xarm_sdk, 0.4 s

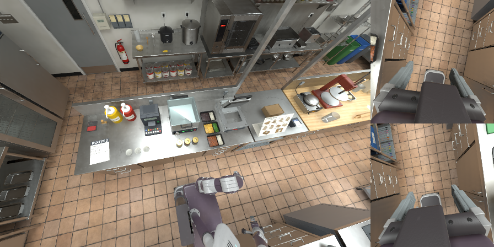R 393 -170 354, 41 1 -91, 0 -100 -1, 94. L 392 174 355, 42 0 -91, 0 -100 0, 94. Base. Camera -152 250 1540, 15 41 -90, 98 -21 6
right.set_servo_cartesian([392.7, -169.7, 353.8, -179.5, -24.5, -0.4])
right.set_gripper_position(850)
left.set_servo_cartesian([391.7, 174.4, 355.0, 179.8, -24.6, 0.1])
left.set_gripper_position(846)
base.move(0.0, 0.0, 0.0)

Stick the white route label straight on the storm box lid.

right.set_servo_cartesian([393.2, -169.8, 353.6, -179.5, -24.6, -0.4])
left.set_servo_cartesian([392.2, 174.4, 354.8, 179.9, -24.7, 0.0])
base.move(114.4, 5.2, 0.0)
